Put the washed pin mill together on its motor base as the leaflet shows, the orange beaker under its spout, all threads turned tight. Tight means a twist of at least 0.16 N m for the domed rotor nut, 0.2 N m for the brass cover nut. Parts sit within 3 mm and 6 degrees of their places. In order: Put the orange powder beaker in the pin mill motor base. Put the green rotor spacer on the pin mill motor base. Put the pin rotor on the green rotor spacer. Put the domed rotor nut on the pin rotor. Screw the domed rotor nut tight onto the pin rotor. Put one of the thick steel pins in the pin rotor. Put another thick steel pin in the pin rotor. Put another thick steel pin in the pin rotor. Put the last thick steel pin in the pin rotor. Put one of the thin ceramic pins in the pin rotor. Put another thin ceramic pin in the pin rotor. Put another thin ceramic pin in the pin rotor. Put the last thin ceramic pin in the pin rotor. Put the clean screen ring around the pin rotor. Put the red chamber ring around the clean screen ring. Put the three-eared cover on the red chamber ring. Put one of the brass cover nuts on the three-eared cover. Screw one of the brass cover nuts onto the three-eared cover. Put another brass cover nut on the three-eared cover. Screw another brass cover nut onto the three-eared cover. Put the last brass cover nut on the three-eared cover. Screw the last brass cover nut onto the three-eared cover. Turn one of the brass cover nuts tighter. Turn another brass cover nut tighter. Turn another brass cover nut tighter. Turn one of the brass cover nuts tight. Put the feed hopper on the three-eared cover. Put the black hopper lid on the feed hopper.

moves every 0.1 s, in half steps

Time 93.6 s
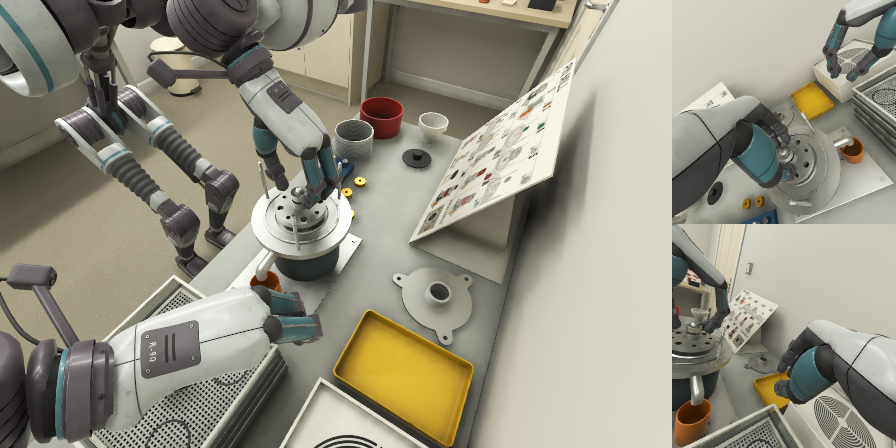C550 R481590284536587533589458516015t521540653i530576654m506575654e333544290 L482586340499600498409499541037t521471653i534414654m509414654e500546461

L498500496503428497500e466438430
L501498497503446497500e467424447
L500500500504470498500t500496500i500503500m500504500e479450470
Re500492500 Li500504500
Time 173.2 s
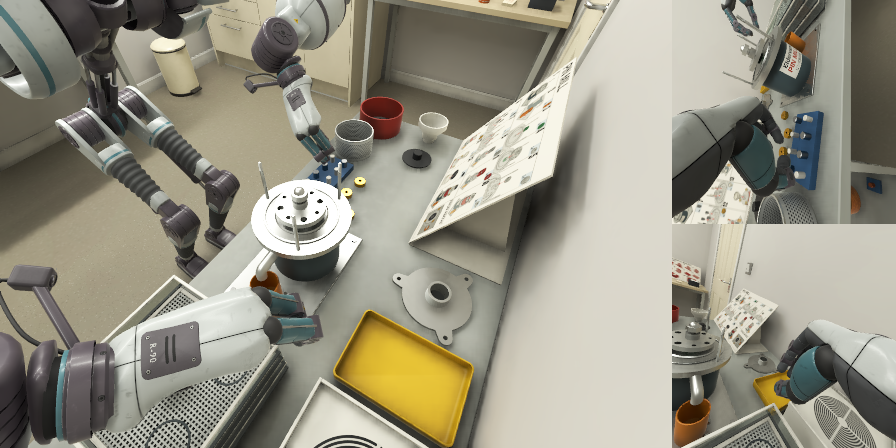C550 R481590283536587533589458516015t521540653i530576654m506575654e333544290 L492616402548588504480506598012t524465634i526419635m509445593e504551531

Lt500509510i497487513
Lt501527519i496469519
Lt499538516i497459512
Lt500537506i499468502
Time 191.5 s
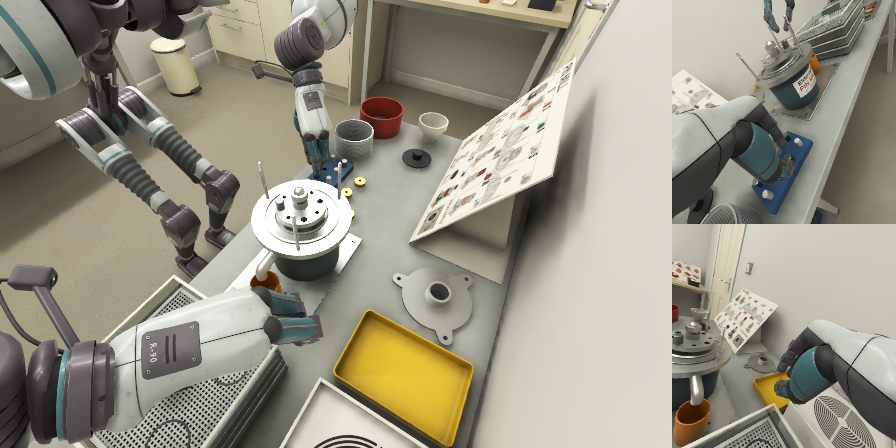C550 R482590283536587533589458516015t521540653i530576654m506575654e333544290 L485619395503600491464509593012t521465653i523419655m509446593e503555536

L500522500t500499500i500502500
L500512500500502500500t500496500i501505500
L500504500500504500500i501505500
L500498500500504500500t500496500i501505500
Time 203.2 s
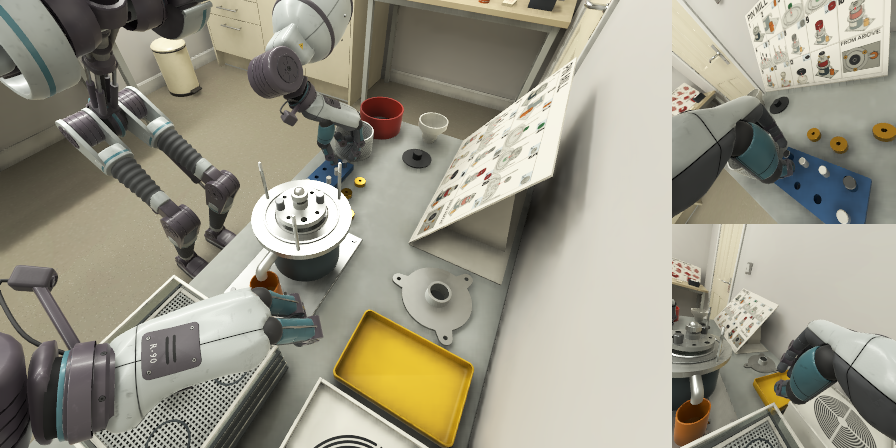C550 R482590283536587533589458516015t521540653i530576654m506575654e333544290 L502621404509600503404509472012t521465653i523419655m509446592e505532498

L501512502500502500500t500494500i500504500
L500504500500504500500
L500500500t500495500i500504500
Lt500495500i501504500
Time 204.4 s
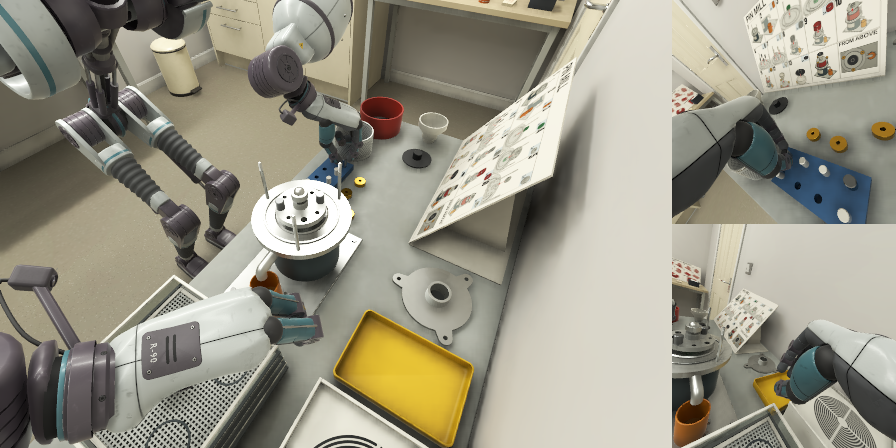C550 R482590283536587533589458516015t521540653i530576654m506575654e333544290 L502620404509600502404509474000t521455653i524426654m509446587e505532499

L491440473500502500500m500500496e490460482
L483428451500504500500m500500496
L476422434500506500500
L474424424500506500500m500500496e482458438
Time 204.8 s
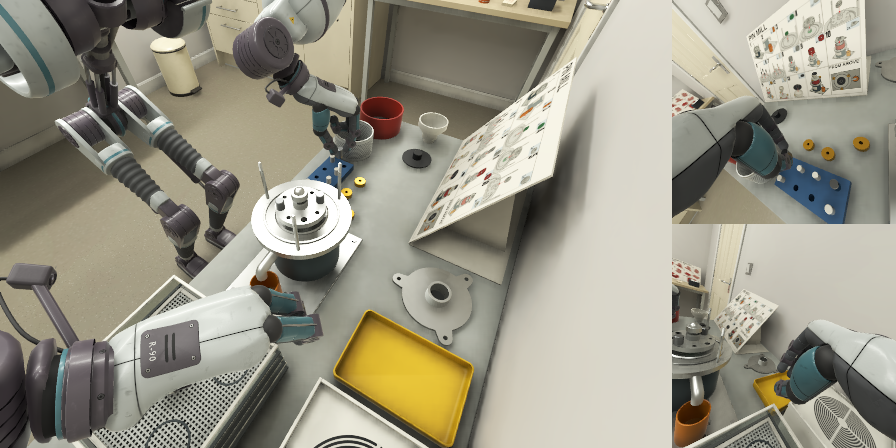C550 R481590284536587533589458516015t521540653i530576654m506575654e333544290 L499606395509600502403509476000t521455653i524426654m509446583e503524492

L473426420500508500500
L471428417500508500500
L472432414500508500500m500498499e476468428
L472436410500508500500e472468425
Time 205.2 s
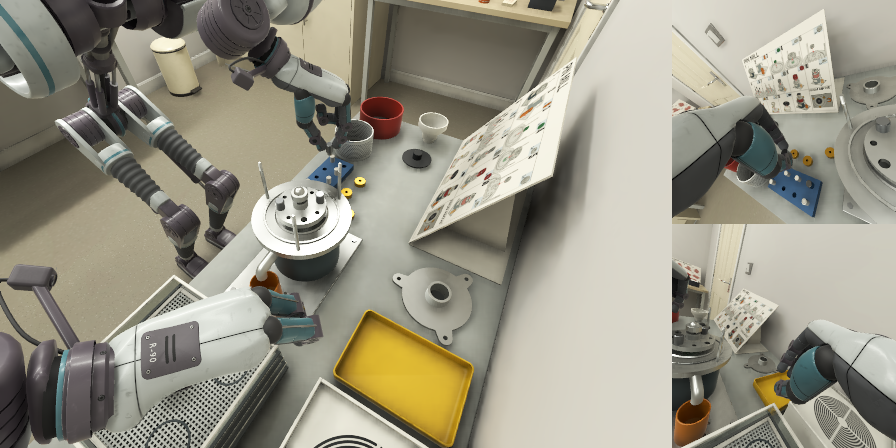C550 R481590283536587533589458516015t521540653i530576654m506575654e333544290 L494592380509600502402509481000t521455653i524426654m509446580e499517478

L474440407499508498500e471472426
L473448405499508498500e468476425
L476454402500510500500e465480422
L478464396498510501500e463490418
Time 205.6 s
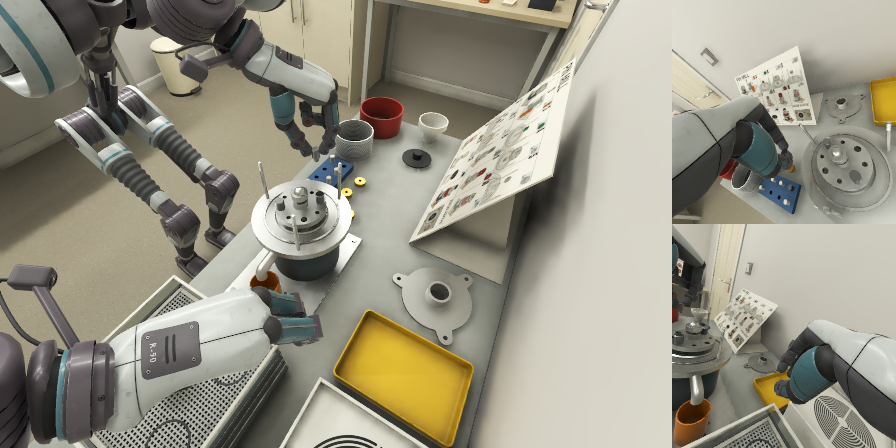C550 R481590283536587533589458516015t521540653i530576654m506575654e333543290 L488579358509600502401509488000t521455653i524426654m509444579e492511461

L479476394497508499500e461500414
L482498397497506499500e462510416
L486516406497506499500e465516423
L493534433
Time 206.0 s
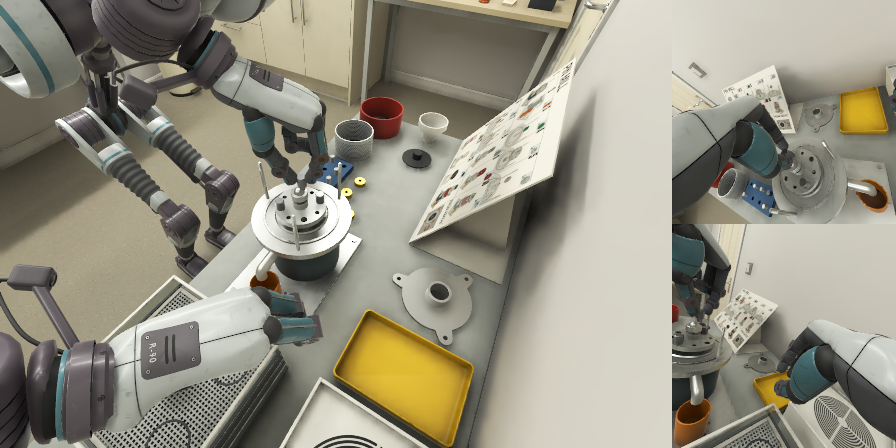C550 R481590283536587533589458516015t521540653i530576654m506575654e333544290 L484577336509600501401509492000t521455653i524426654m509444579e484513443

L497542462
L501540487
L501528497
L501516502
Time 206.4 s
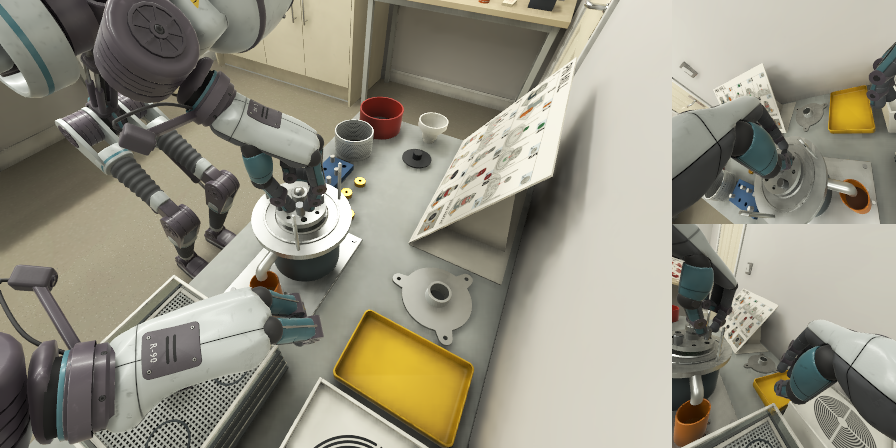C550 R482590283536587533589458516015t521540653i530576654m506575654e333543290 L483585331509600501401509493000t521455653i524426654m509444579e483517438

hold
L500500500
hold
Lt503488496m500500499
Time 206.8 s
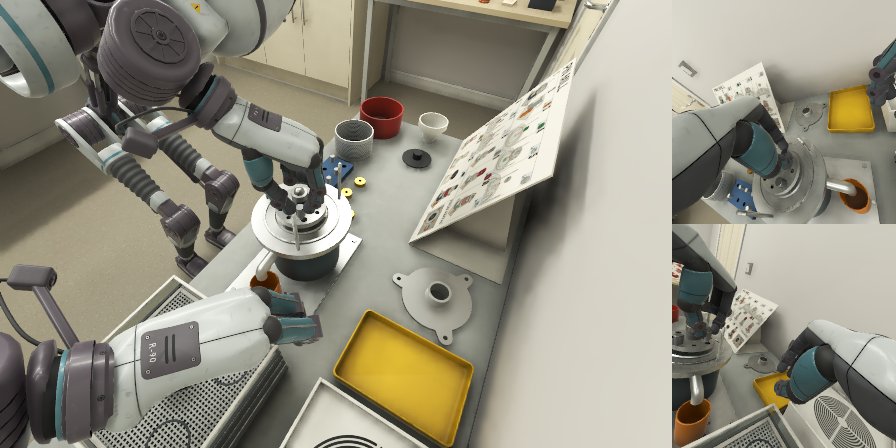C550 R481590283536587533589458516015t521540653i530576654m506575654e333543290 L483586331509600500401509493000t521455653i524426654m509444579e483518438

L502500499501500497500
L504502498
L502504499
L500506500
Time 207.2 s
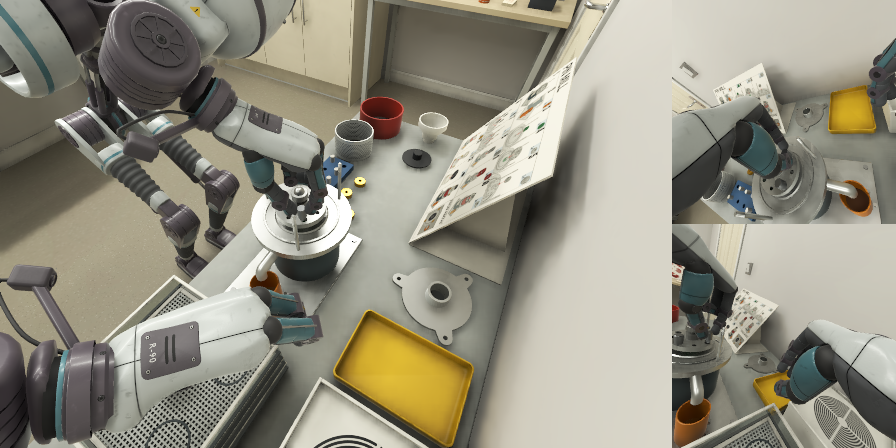C550 R481590283536587533589458516015t521540653i530576654m506575654e333543290 L484586331510599501401510493000t522455653i524426654m509444578e483518438

L500508500
L500508500
L500508500
L500508500
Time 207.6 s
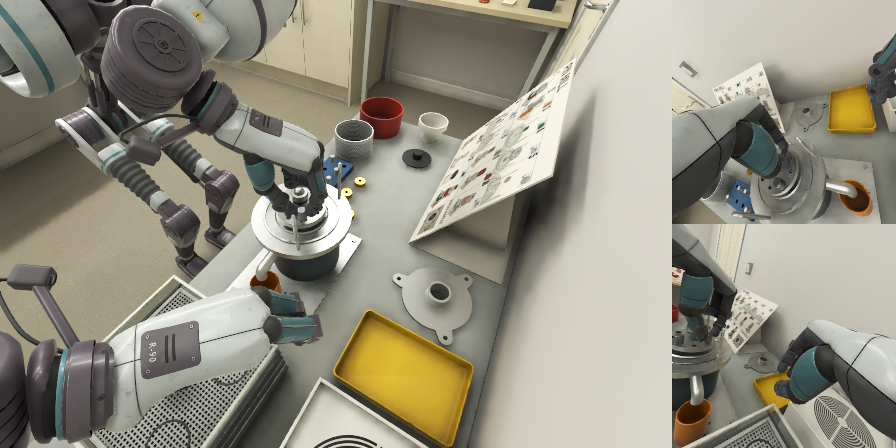C550 R481590283536587533589458516015t521540653i530576654m506575654e333543290 L484587331511599501401511493000t522455652i524426654m509444578e483519438

L500500500
hold
hold
hold
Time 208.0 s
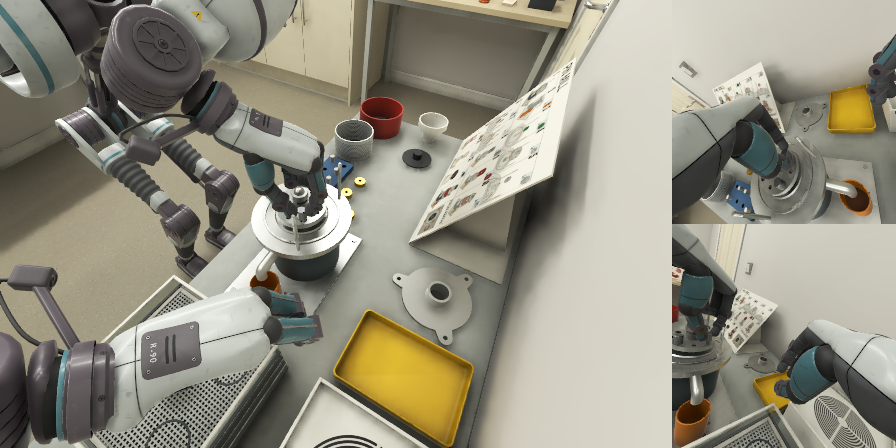C550 R481590283536587533589458516015t521540653i530576654m506575654e333543290 L484587331510599501401511493000t522455652i524426654m509444578e483519438

L500500500
hold
L500500500
L500496500
L501494502
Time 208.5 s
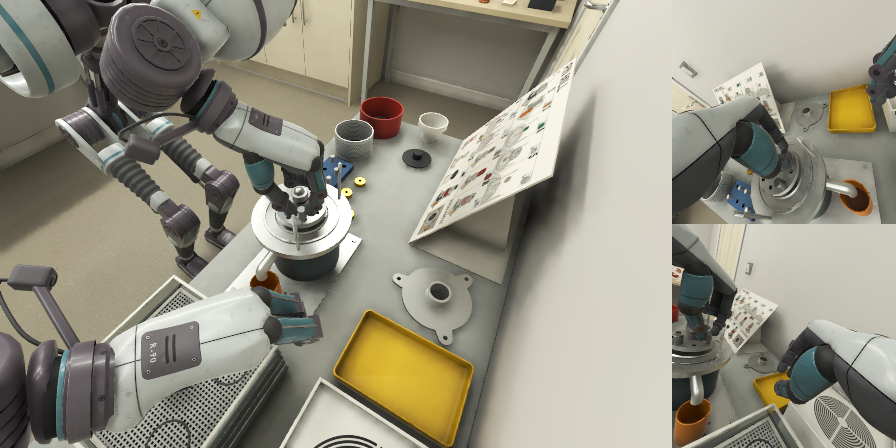C550 R482590283536587533589458516015t521540653i530576654m506575654e333543290 L484587331510599501401510493000t522455652i524426654m509444578e483519438

hold
L502498504
L501500502
L500502500
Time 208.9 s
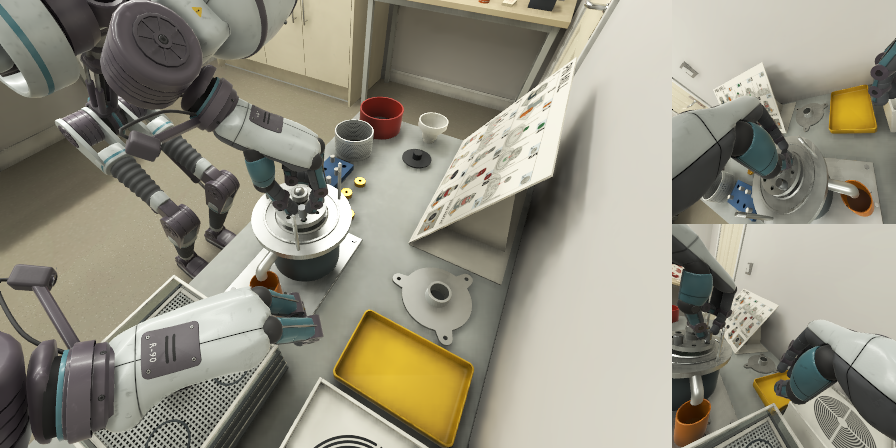C550 R482590283536587533589458516015t521540653i530576654m506575654e333543290 L484586332510599501401510493000t522455652i524426654m509444578e483518438

L500506500t501488496
L500508500
L500508500
L500508500
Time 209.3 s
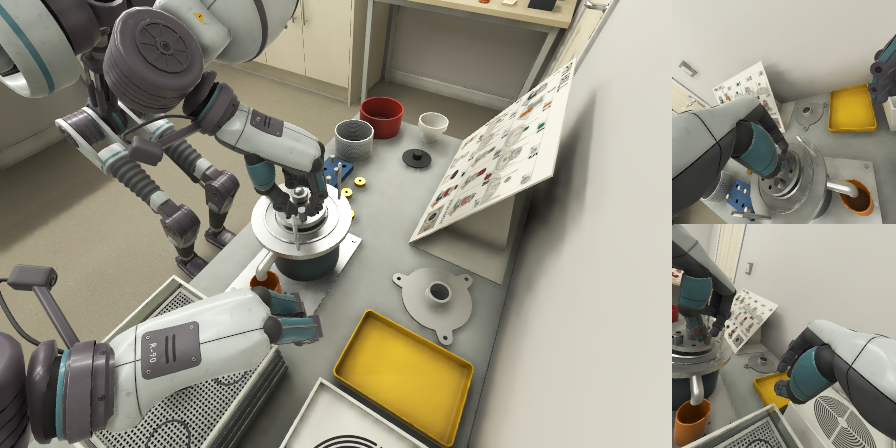C550 R482590283536587533589458516015t521540653i530576654m506575654e333543290 L484588332510599501401510493000t522455652i524426654m509444578e483519438

L500510500
L500510500
L500508500
L500506500
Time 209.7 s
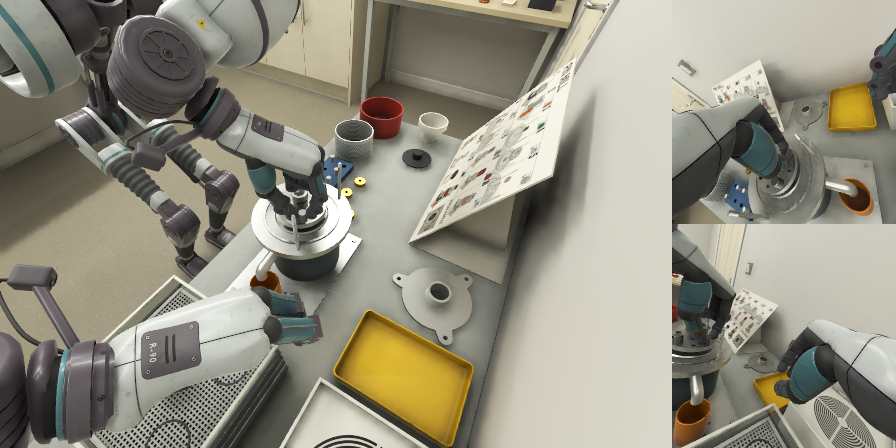C550 R481590283536587533589458516015t521540653i530576654m506575654e333543290 L484589332511599501401511493000t522455652i524426654m509444578e483520438

hold
L500500500
hold
hold
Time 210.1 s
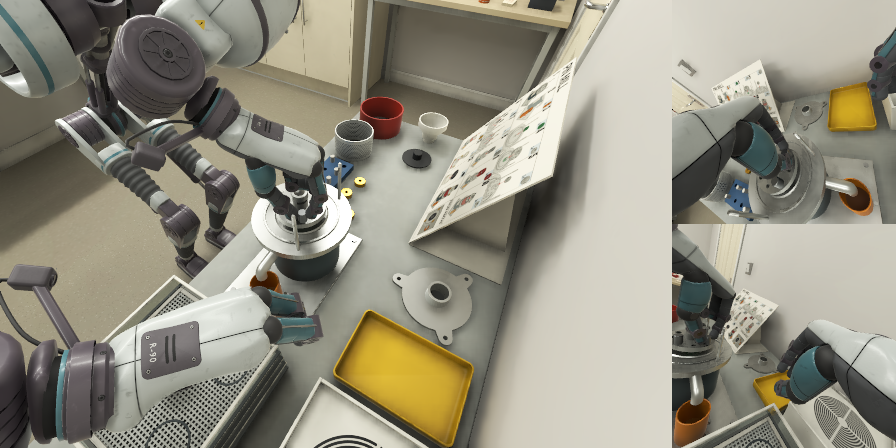C550 R482590283536587533589458516015t521540653i530576654m506575654e333543290 L484589332510599501401511493000t522455652i524426654m509444578e483520438

hold
hold
hold
L500500500502504499500t501493498i501508498
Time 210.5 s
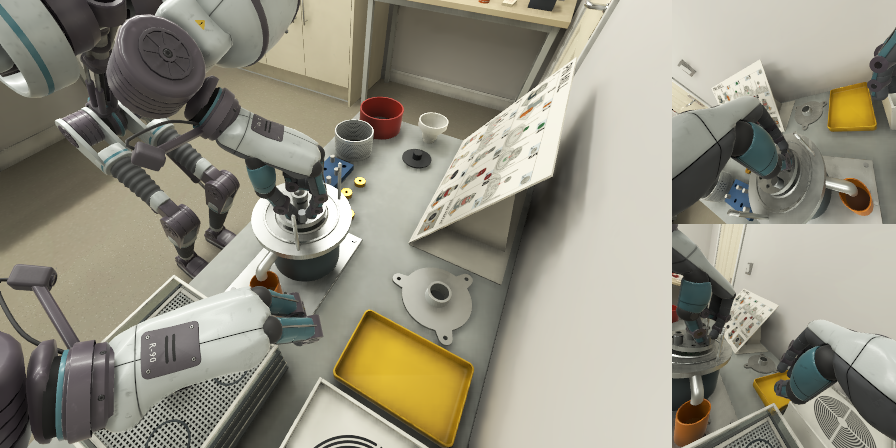C550 R481590283536587533589458516015t521540653i530576654m506575654e333543290 L484589332511599501401511493000t522455652i524426654m509444578e483520438

Lt500499500i500501500
Lt500501500i500499500
L500502500500498500500
L500500500500500500500t500501500
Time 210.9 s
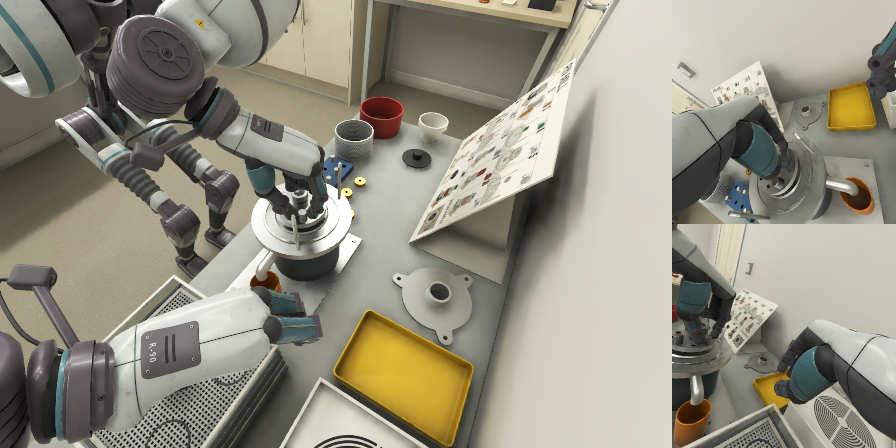C550 R481590283536587533589458516015t521540653i530576654m506575654e333543290 L484589332511599501401511494002t521457653i524424655m509444578e483520438

L500498500500502500500i500499500
hold
hold
hold
hold
hold
Li500501500
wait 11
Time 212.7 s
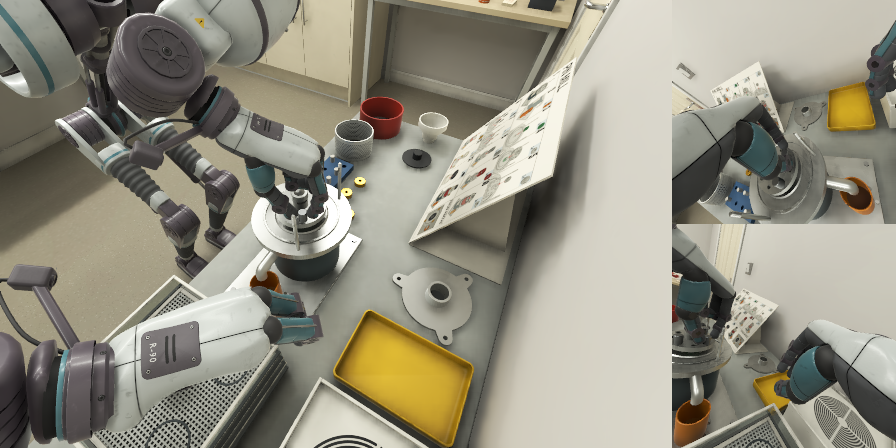C550 R481590283536587533589458516015t521540653i530576654m506575654e333543290 L484589332511599501401511495003t521458653i524423655m509444578e484520438

L500488500
L501474502500502500500i500500499
L502456506500504500500t500505500i499496500m500500502
L501446513500506500500t500506500m500501506
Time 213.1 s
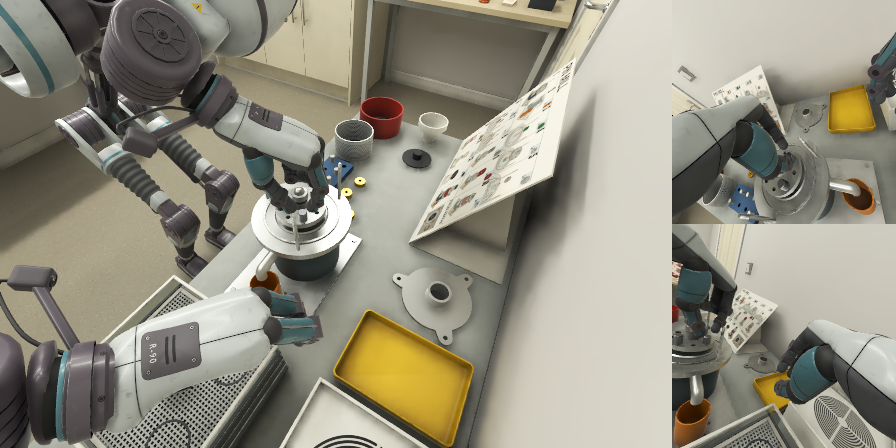C550 R481590283536587533589458516015t521540653i530576654m506575654e333543290 L484584332511599501401511497005t521459653i524423654m509444579e484518440

L501446528498516501500t500506500m500501505e514464548
L501456543498528501500m500501508
L503470553500536500500i500499500m499500506
L504484555501538502500t500501500m499499505
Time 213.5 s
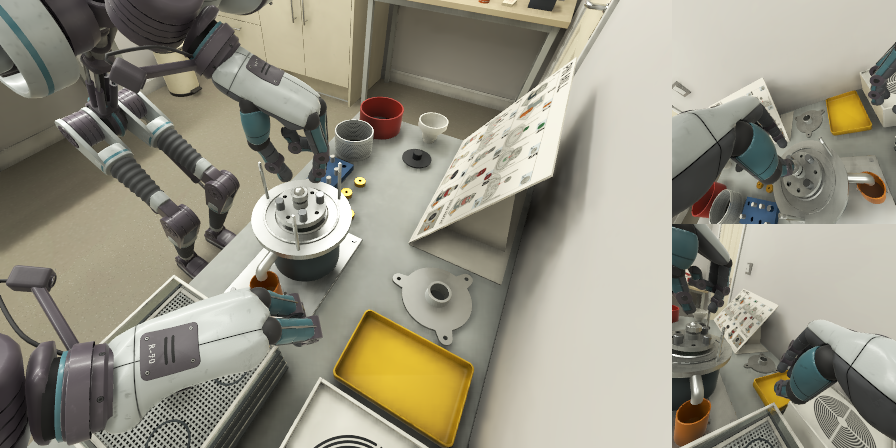C550 R481590283536587533589458516015t521540653i530576654m506575654e333544290 L484575340511599499402511514011t521464653i523419655m509446588e488512453

L504498555501536502500m500500503
L504508555501536502500m500500503e536508591
L503518553499536503500e534514590
L504524550499536503500m500500502e532520591
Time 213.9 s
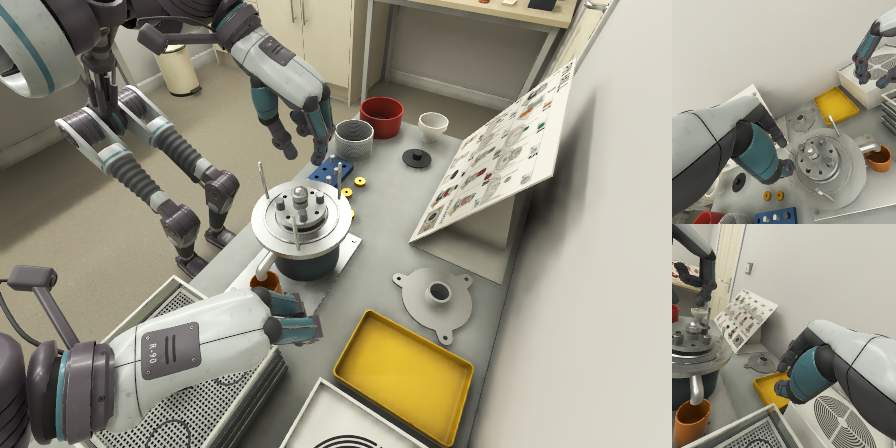C550 R481590283536587533589458516015t521540653i530576654m506575654e333543290 L485576351510599496409511540012t521465653i523418655m509445591e496513472

L506530550501536502500e528524586
L506534545501536502500m500500501
L505536543501536502500
L505538542499536503500
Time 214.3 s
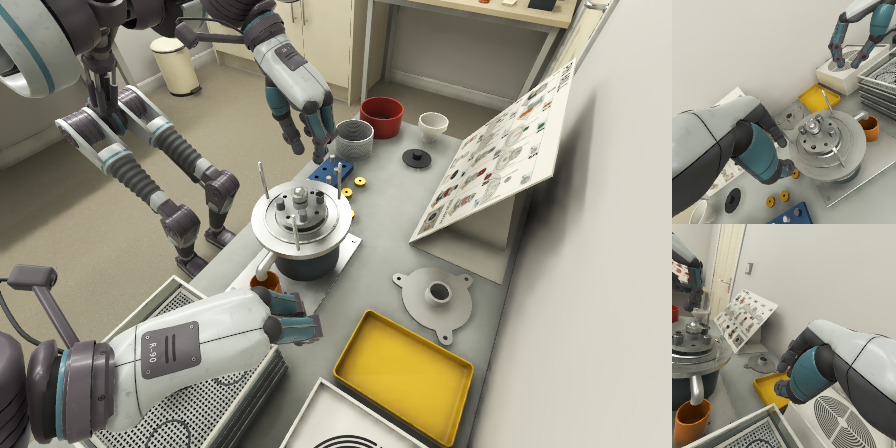C550 R481590283536587533589458516015t521540653i530576654m506575654e333544290 L486583361508599494423510562012t521465653i523418655m509446592e501519489

L506540541499536503500
L507540538501536502500e513534577
L507542538501536502500e507530569
L507540536499536503500
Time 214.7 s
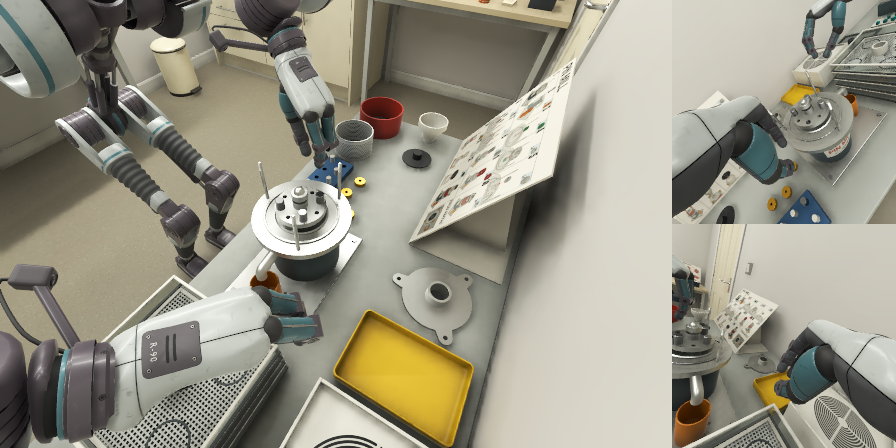C550 R482590284536587533589458516015t521540653i530576654m506575654e333544290 L487590368506600493439510579012t521465653i523418655m509446592e504527504

L507542536498536501500
L507544536500536500500
L508540534501532502500
L506538534501528502500
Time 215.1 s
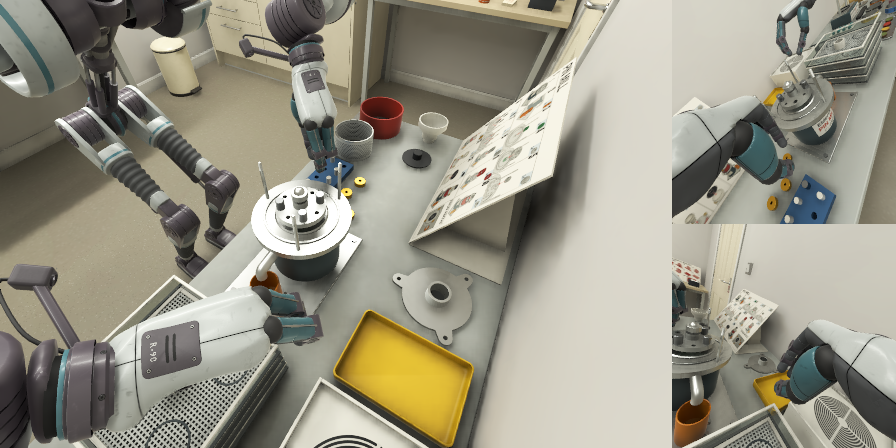C550 R482590284536587533589458516015t521540653i530576654m506575654e333543290 L488600376504600491464510593012t521465653i523418655m509446592e505535517

L506532534501520502500e496518547
L505528533501512502500e495510535
L502516521
hold
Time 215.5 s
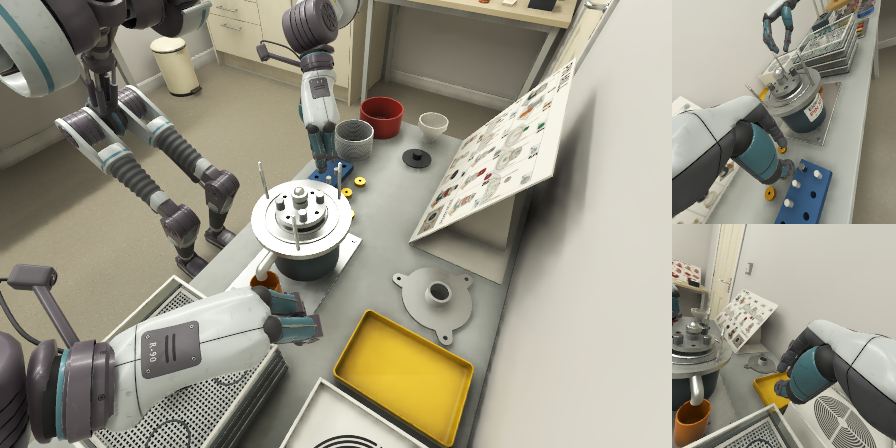C550 R482590283536587533589458516015t521540653i530576654m506575654e333543290 L489605382503600491474509596012t521465653i523418655m509446592e504537524

hold
hold
L500518500
L498538501500498500500
